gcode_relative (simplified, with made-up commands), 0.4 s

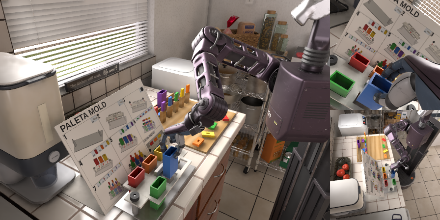R 460 125 156, 8 15 -99, 86 -51 0, 21, tips 13 23 104, 20 57 105, 5 57 105, -8 35 47, -18 35 43. Base. Camera 473 739 643, 2 -88 -48, -100 -4 3

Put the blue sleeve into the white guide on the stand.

G91 G1 X0.0 Y0.3 Z-1.9 A0.0 B0.0 C0.0 S6.6
